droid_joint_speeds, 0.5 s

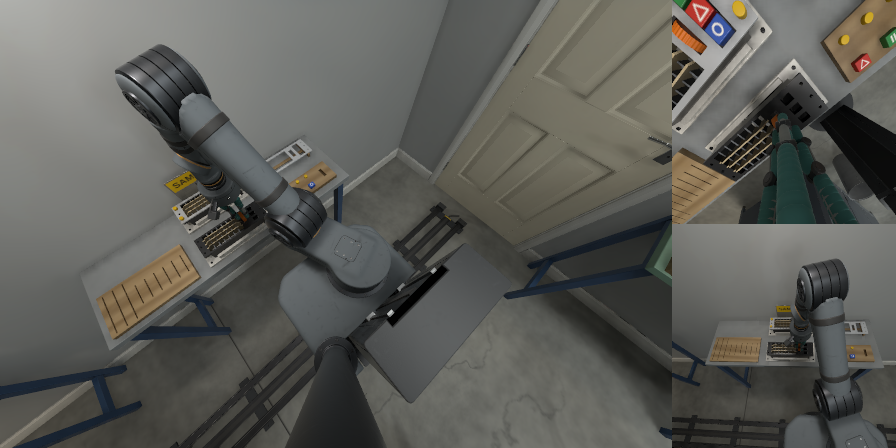R joints -21 3 35 126 -6 23 12, 496 150 77, 0 0 -100, 1 -100 0, 19. Torso joints 864. Base. Camera -13 130 799, 32 -27 -91, -64 -77 0

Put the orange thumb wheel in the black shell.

[0.00, 0.01, 0.08, -0.01, 0.02, -0.09, 0.02, 1.00, 0.000, 0.000, 0.000, 0.000]
